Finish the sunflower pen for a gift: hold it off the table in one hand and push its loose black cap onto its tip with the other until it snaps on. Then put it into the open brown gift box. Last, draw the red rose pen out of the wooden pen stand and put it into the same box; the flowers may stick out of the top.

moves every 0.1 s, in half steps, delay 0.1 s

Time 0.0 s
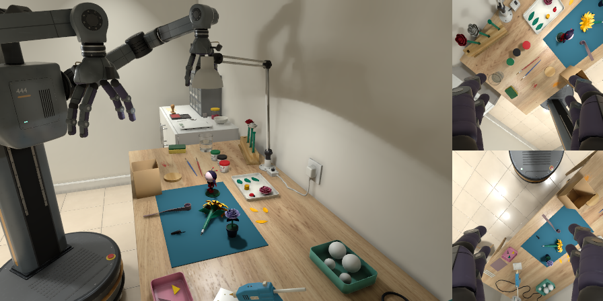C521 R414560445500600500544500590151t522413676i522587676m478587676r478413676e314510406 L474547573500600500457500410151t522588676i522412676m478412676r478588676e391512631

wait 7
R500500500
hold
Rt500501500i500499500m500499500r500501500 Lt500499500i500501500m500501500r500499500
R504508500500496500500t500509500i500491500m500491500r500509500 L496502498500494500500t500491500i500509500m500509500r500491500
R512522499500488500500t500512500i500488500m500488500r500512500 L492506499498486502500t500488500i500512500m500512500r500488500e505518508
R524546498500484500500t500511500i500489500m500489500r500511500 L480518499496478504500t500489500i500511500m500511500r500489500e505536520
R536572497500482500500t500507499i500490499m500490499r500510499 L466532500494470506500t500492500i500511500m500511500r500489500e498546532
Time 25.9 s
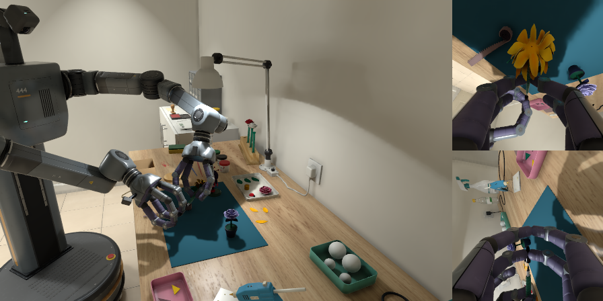C521 R465631435578550464454586521000t522500668i522514669m478510660r478490660e332553405 L473625460486587452596500472001t522511674i522491674m478461678r478541678e419553575

R505498516
R503498516 L498498500
R503498516
R505498516
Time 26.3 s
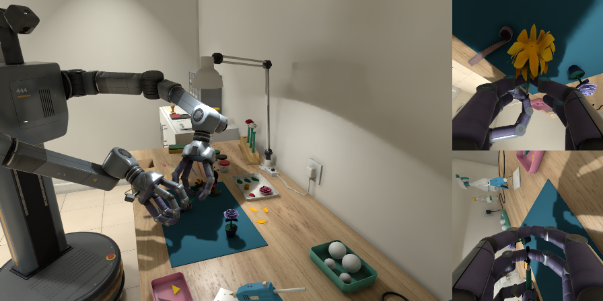C521 R466631438578550464454586521000t522500668i522514669m478510660r478490660e334553406 L473625460486587452596500472001t522511674i522491674m478461678r478541678e419552575

R505498516 L500500500
R505498516
R505498516
R505498518
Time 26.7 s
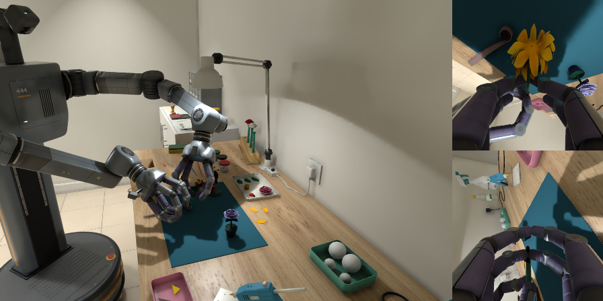C521 R467630441578550464454586521000t522500668i522514669m478510660r478490660e336554407 L473625460486587452596500472001t522511674i522491674m478461678r478541678e419552575

R506498522
R506498526
R508496527
R508496529
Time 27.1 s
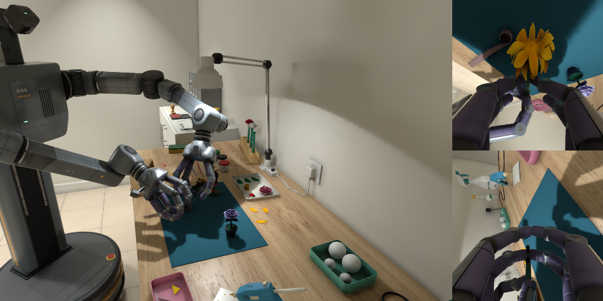C521 R468631444578550463454586521000t522500668i522514669m478510660r478490661e338554409 L474625461487587452596500472000t523511674i522491674m478461678r478541678e419552576

R504496528
R502496522
R496498504i500483493
R493498490
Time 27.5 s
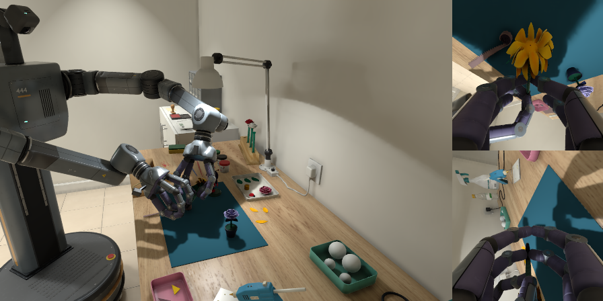C521 R469630445578550463454586521000t522500668i522514669m478510661r478490661e338554410 L474625461486587453596500472000t523511674i522491674m478461678r478541678e419552576

R491500481
R490502475
R495502480
hold
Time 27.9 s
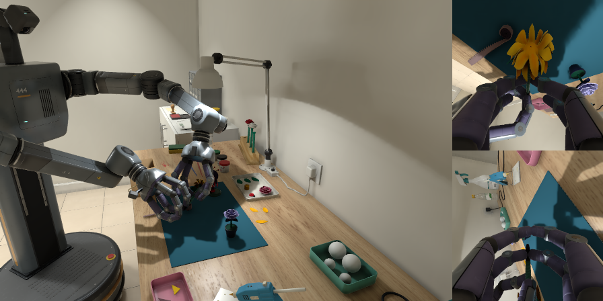C521 R467631441579550465454586521000t522500668i522514669m478510660r478490660e335554407 L473625459486586452596500472000t522511674i522491674m478461678r478541678e418553575

hold
Rt500509494i500488495m500492496r500508496
Rt500502498i500497499m500497499r500503499
Rt500498500i500502502m500501500r500499500
Rt500496500i500503503m500502500r500498500
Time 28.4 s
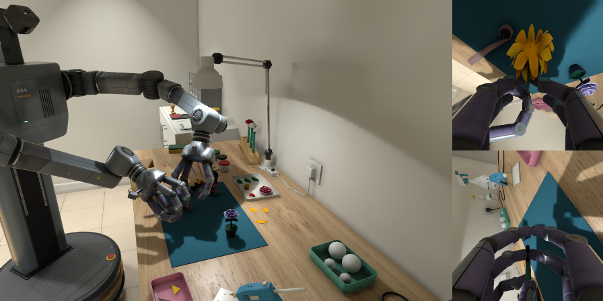C521 R467631441578550464454586521000t522498669i522514670m478510660r478490661e335554407 L473625460486586452596500472000t523511674i522491674m478461678r478541678e419553575

Rt500495500i500504503m500504500r500496500
Rt500495500i500504502m500505500r500495500
Rt500479496i500525505m500515497r500485497
Rt500480492i500531504r500487496
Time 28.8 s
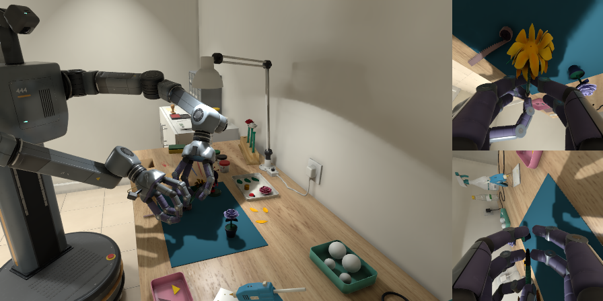C521 R467631440578550464454586521015t522489668i522523674m478517660r478483660e335554407 L473625460486587452596500472000t523511674i522491674m478461678r478541678e419552575

Rt500485491i500528502m500509497r500491497
Rt500495494r500497498
Rt500499497i500506499m500500499r500500499
Rt500501497i500500499
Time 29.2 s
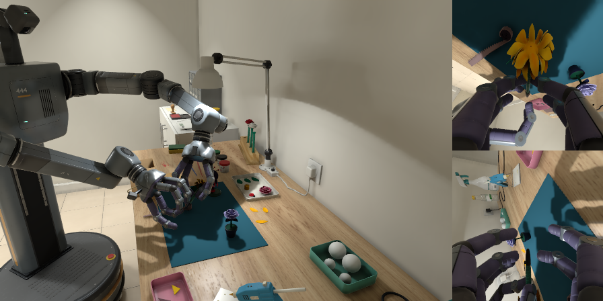C521 R467631440578550464454586521057t522474659i522550676m478525657r478475656e335554407 L473625460486587452596500472000t523511674i522491674m478461678r478541678e419552575

R498498498i500497500
R485494489i500495499
R474490474i500494496
R467488456i500493493e460484471
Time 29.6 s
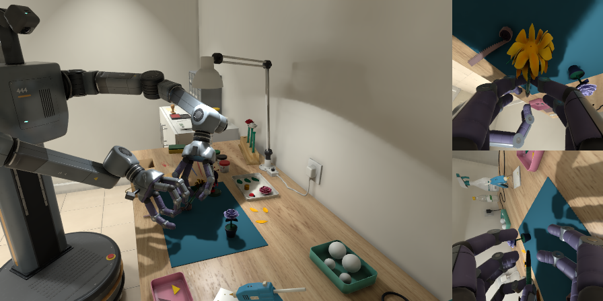C521 R465630439578550464454586521052t522476656i522546675m478525657r478475656e334554406 L473625460486587452596500472000t523511674i522491674m478461678r478541678e419552575

R465486438i500494490e450482468 L496500502
R472486420i500494489e443486466 L485506511506502498500
R479486405i500494489e435504465 L468512522516502495500e499472520
R482484397i500494491e431514465 L440518530525502490500e499450518
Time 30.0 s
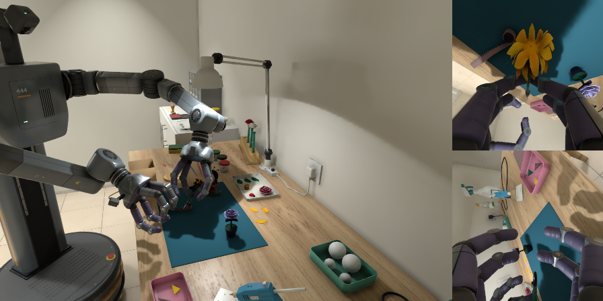C521 R458626421578550464454586521041t522476656i522536661m478525657r478475656e319551397 L470627463487589457596499471000t523511674i522491674m478461678r478541678e419550578

R482484395i500495495 L418522532531504488500e497442512
R480484397i500495498 L410510535535504487500e492438507
R482484397i500494500 L410492537535504487500e490432497
R482486397i500493500 L415472538537506487500e485426485
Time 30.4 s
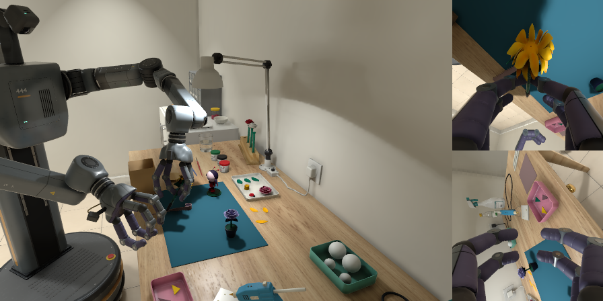C521 R454623397578550464454586521034t522476656i522529656m478525657r478475656e307551391 L451629471496598479595497468000t523511674i522491674m478461678r478541678e417536580

R483484401 L417458540537506487500e482426479
R484488421 L421448542537504487500e478426476
R490492445 L425442544537504487500
R494496472 L429436547539504489500
